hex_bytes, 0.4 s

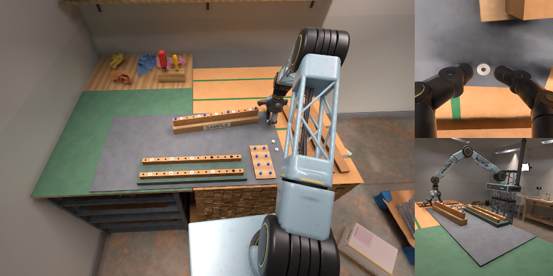R 373 900 824, -1 100 0, -4 0 100, 25, tips 0 -25 176, 30 125 156, 0 23 178, -30 125 157. Camera 939, 0 80 60, 100 0 0

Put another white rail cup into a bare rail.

800800847800800800FE780085F7FB8008008008007A3801800800800
